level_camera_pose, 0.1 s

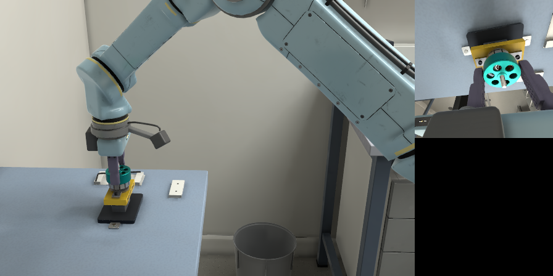R -173 418 789, -1 100 0, 1 0 100, 45. Base. Camera 502, 0 40 92, 100 1 0
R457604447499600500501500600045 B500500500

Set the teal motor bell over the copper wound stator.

R457607447499600500501500600036
